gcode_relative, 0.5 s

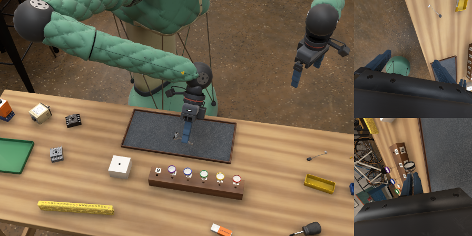R 656 -521 92, 27 -57 -78, -43 65 -63, 5. L 822 -144 234, 0 0 -100, 0 -100 0, 110. Camera 1232 -1063 1165, -47 42 -77, 69 72 -3

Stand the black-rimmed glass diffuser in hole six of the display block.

T1 G91 G1 X3.0 Y-74.2 Z7.1 A-27.6 B29.4 C21.4 S6.4
T2 G91 G1 X0.0 Y-0.1 Z0.0
